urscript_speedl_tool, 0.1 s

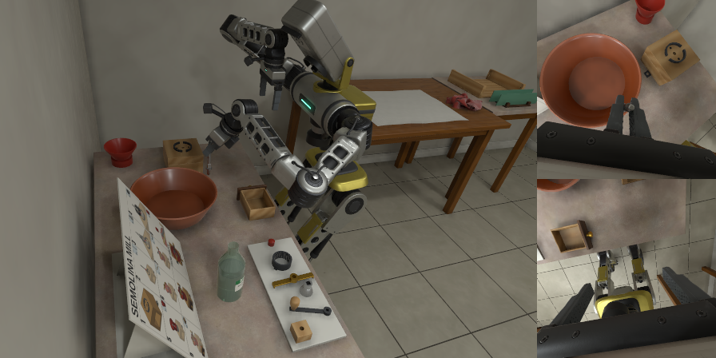R 66 542 1263, 0 100 0, -37 0 93, 110. L -113 644 1047, -49 84 23, 43 0 90, 10. Base. Camera 856, 7 57 82, 99 -12 0

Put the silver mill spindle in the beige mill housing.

speedl(in_tool([0.000, 0.000, 0.000, 0.00, 0.00, 0.00]), a=5) # right
rq_move(0) # right
speedl(in_tool([0.167, 0.132, 0.110, 0.00, 0.00, 0.00]), a=5) # left
rq_move(255) # left
set_base([0.000, 0.000, 0.00])
